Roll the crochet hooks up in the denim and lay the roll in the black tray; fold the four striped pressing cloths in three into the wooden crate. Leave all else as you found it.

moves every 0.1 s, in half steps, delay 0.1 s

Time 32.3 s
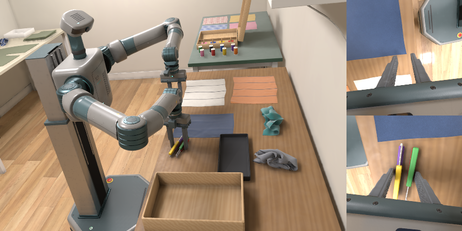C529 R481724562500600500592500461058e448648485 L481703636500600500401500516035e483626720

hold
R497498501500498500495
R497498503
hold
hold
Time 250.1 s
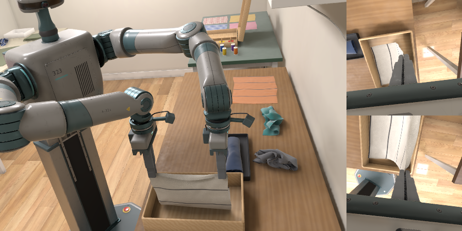C529 R465670454500600500484500401002e399582404 L519670445500600500484500401003e508586528

hold
hold
R499498508 L499498508
R500498515 L502498516
R503500528 L504500530
R506500540 L506500540
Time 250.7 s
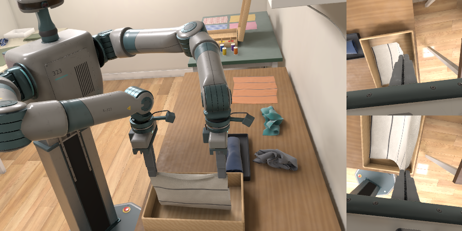C529 R465670456500600500484500401002e400582405 L520670447501600500484500401003e510586531

R508502552 L506500551
R509502559 L509500559
R508502561 L510502561e525490546
R510502561 L508502561e525494548
R510502557 L507502558e522494545
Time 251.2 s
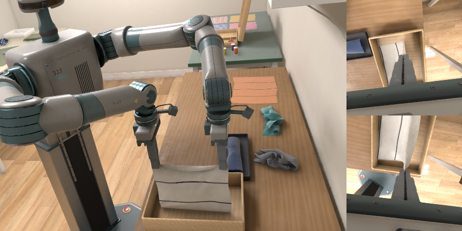C529 R467670468500600500484500401002e409582410 L521671458501600499484499401003e516583542

R507504553 L506504555
R507508549 L507508549
R506512546 L506512544
R506520544 L506518544
R505526542e532514525 L506526546
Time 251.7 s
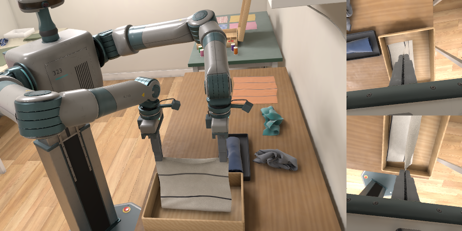C529 R469673478500600500484500401002e416584416 L523673469500600499484500401003e520583552

R505532544 L504532545
R506538546 L506538546
R506542546 L506542544
R505546544 L505544544
R504544539 L505544542
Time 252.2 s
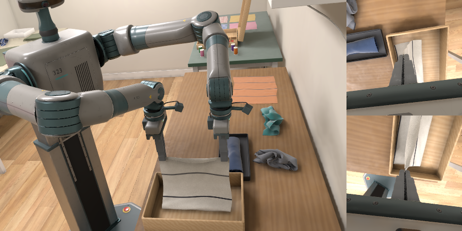C529 R471682488500600500484500401002e424589423 L525682479500600500484500401003e523587560

R504546539 L503544538e508520521
R504542535 L503542537
R502540534 L503540532
R501534527 L503534528
R501530522 L501530522
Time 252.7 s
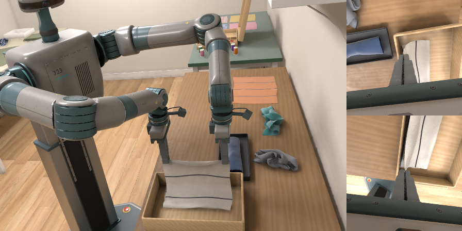C529 R472691496500600500484500401002e430596428 L526691487500600500484500401003e525591566

R500522515 L499522517
R500514511 L498514510
L498506505
hold
R497500501
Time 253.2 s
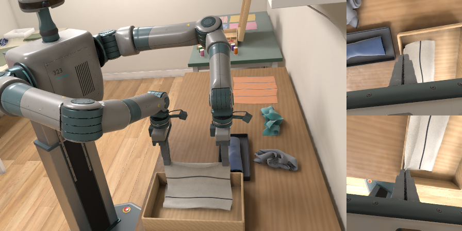C529 R472695498500600500484500401002e431598430 L526695489500600500484500401003e526593568

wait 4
R496498498
R495498496 L496496498
hold
R496498498
hold
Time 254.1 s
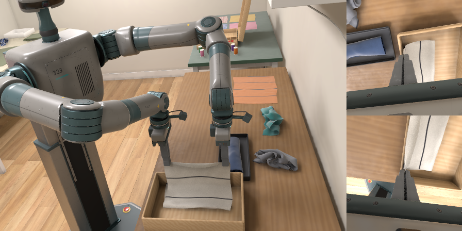C529 R472695498500600500484500401002e431599430 L526695489500600500484500401003e526593567

hold
R496502494 L496504494
R495508487 L495508487
R493516477e489506484 L493516477
R492520470 L492520470
R490524467 L490524467
R490524467 L490524467
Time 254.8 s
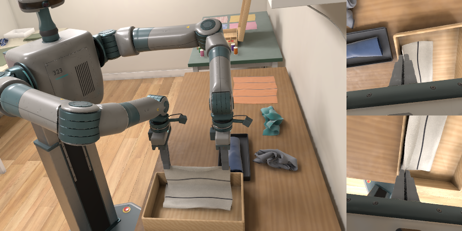C529 R472698495500600500484500401002e429599428 L526698486500600500484500401003e525595564

R490528467 L492526468
R491530465 L491530465
R492534464 L492532464
R490536463 L490536463e483532451
R490536463 L490536463e481528450
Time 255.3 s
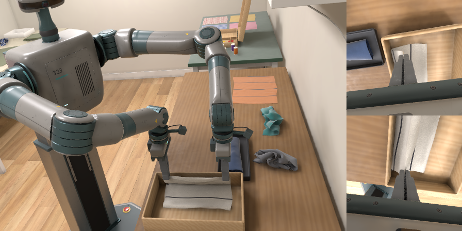C529 R470705486500600500484500401002e424605423 L525705477500600500484500401003e522602554

R491536461 L490536463
R492536464 L491536465
R491536465 L491534465
R492532468 L492530468
R493530473 L493528473
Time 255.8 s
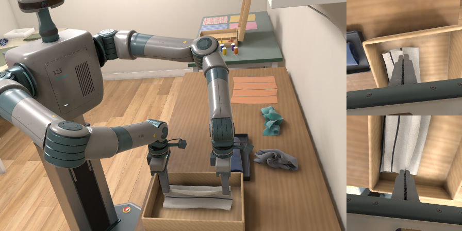C529 R469713478500600500484500401002e420610419 L523714469500600500484500401003e518608545

R493524477 L494524475
R494520480e492510494 L493522482
R496514485 L495514487
R496510489 L495508491
L497504497
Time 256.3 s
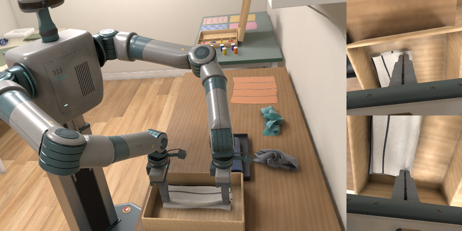C529 R468719473500600500484500401002e418612417 L522719464500600500484500401003e515612540

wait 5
R499498502
L499498502
hold
R499498502
hold
hold
R496498498500500500510 L496496498500500500510
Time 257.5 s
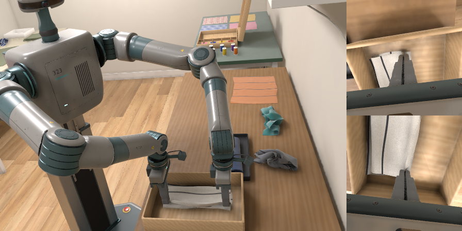C529 R468719473500600500484500401002e418612417 L522719464500600500484500401003e515613540

R496498494500500500519 L496496494500500500519
R496498489 L496498489
R496498485500502500511 L495498487500500500511
R496498485 L496498485
R496498485 L495496487
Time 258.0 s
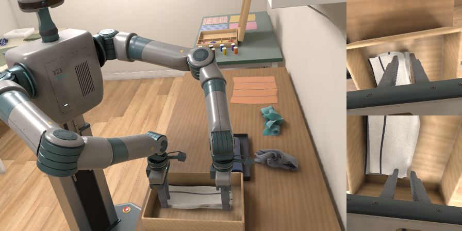C529 R468719471500600500484500401032e417612416 L522719462500600500484500401032e514613538

R496488489 L496488489
R497478492 L496476494
R497462497 L498462495
R498452499 L498452499
R499442506e502462496 L499442506e506464505
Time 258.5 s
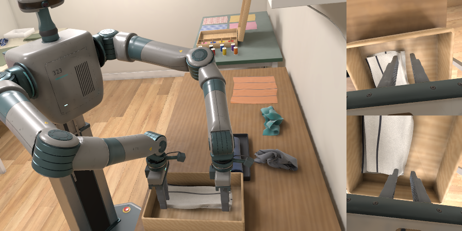C529 R468715469500600500484500401032e415608414 L522715460500600500484500401032e514611537

R501436513e504454500 L500434515
R502426525 L504426526
R503422537 L503420537
R505420542 L505418542
R505426542 L505424542e518452539
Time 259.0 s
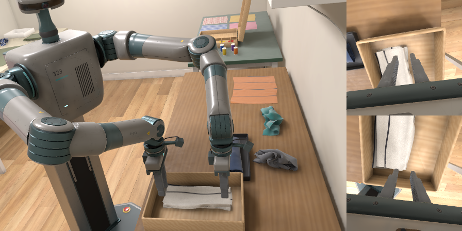C529 R468700473500600500483500401032e417597415 L522700464500600499484500401032e519599545

R504440535 L504440535e512460527
R501456527 L504456526
R501476513 L500476515
hold
R497496501
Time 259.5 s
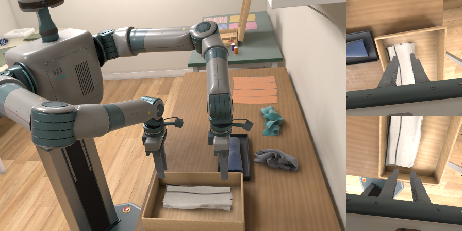C529 R469690479500600500484500401032e419592418 L524690470500600499484500401032e521592551

R497498501
hold
hold
B500504500
B499512502
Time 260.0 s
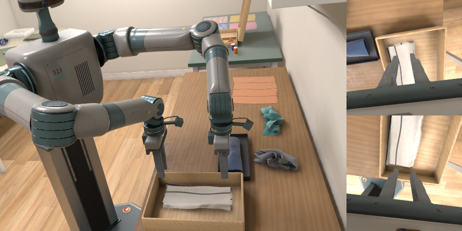C529 R469689479500600500484500401032e420592418 L524689470500600500484500401032e521592551

B499521504
B498529506
B498536507
B497544509
B497550510
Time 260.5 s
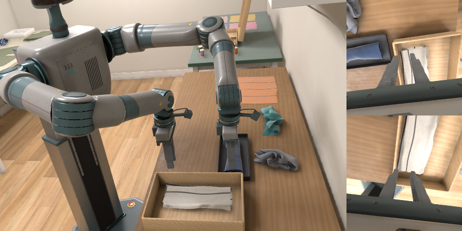C529 R480689495500600500486500401032e432592433 L535689488500600500486500401032e530592568

B496556511
B496561513
B495565514
B495568514
B495570514
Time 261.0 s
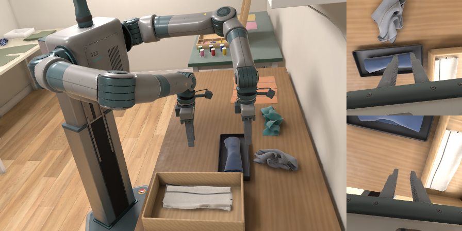C529 R502689528500600500491500400032e456592463 L557690523500600500491500400032e548592603

B495571514
B495571515
B495570515
B495568514
B496565513
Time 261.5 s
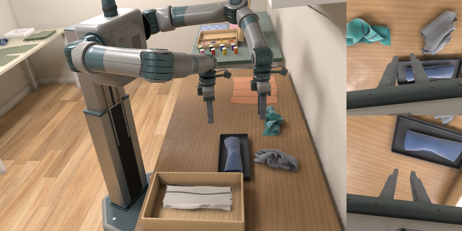C529 R524689567500600500496500400032e482592500 L579690565500600500497500400032e566592644

B496561512
B496556511
B497550510
B498543509
B498536508
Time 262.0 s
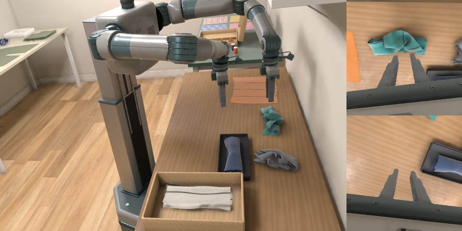C529 R540689597500600500500500400032e501592528 L595690597500600499501499400032e579592676

B498528506
B498520504
B499511502
hold
hold
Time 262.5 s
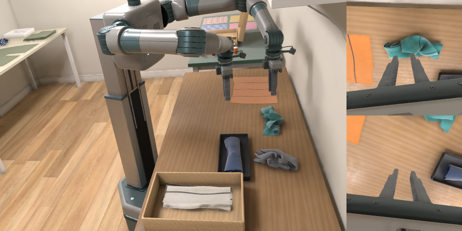C529 R544689607500600500501500400032e506592537 L599689608500600499502499400032e582592686

hold
hold
hold
hold
hold
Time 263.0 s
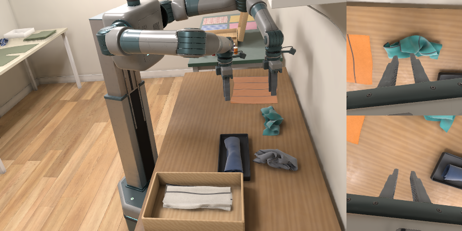C529 R544689607500600500501500400032e506592537 L599690608500600500502500400032e582592686

hold
R499502506 L500500504
R503504519500502500500 L502504514500502500500
R508510536500504500500 L506510527500506500500
R514516552500508500500 L510516537500508500500
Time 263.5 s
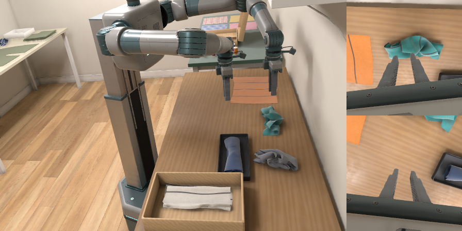C529 R545690609500600500500500400032e508593540 L600690609500600500500500400032e583593688

R518522567500510500500 L516522549500510500500
R522528578501510498500 L519528556500510500500
R525532586501512498500e545534575 L522532564500512500500
R527536591501512498500e545532586 L523534567500512500500
R528538594501512498500e543536589 L524536570501514498500e506518544
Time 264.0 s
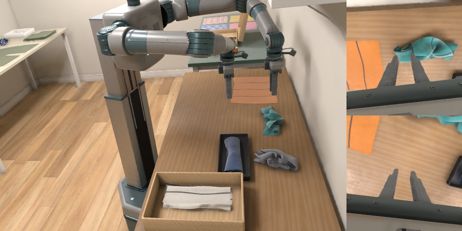C529 R550697626500600500492500400032e517599555 L604697622500600500492500400032e584596698

R526540595501512498500 L522538569501514498500e504518541
R525538590501512498500 L522538564501512498500
R522540582501512498500 L519540561500510500500
R520538573501510498500 L516540553500510500500
R516538562501508498500 L513538545500510500500
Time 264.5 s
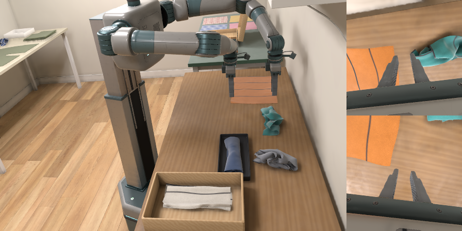C529 R556705644500600500484500401032e523606570 L609705635500600500484500401032e584599707

R513540550501506498500 L510540537
R508544541501506498500 L510542531503506499500
R507546534501506498500 L507546527
R507546529e503536543 L506546525500504500500
R505540524501504498500 L502540521500504500500
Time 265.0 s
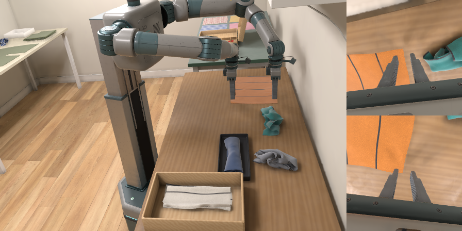C529 R559716655500600500478500402032e525617584 L612716643500600500478500402032e584607712

R503528519 L502528516
R500516509 L499514506
hold
hold
R496498498500500500500 L498498499
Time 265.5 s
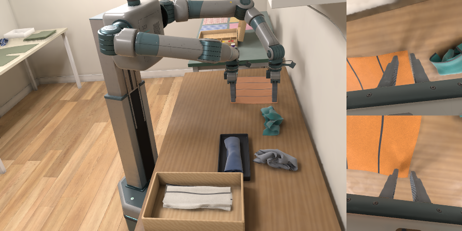C529 R559721658500600500477500403032e525619587 L612720645500600500477500403032e584609713

hold
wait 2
R498502499 L498502499
R498508499 L496508498
R498516499 L496514498e499508487
R498520499 L497518501
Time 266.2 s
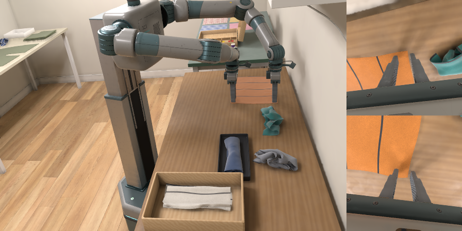C529 R559722658500600500477500403032e524620588 L612722645500600500477500403032e584610712

R496518498 L497518501
R496514498 L497516501
R496508498
hold
hold
